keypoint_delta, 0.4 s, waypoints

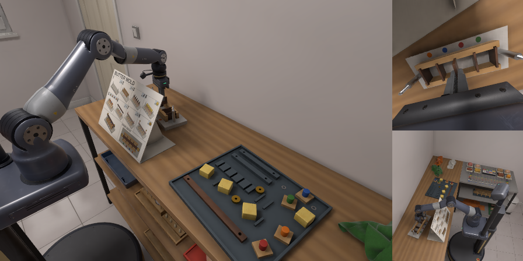R -187 548 1103, 0 100 -1, -51 1 86, 5. Base. Camera 649, 0 57 82, 100 0 0

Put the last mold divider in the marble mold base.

R500509500498499504503499495 B500500500
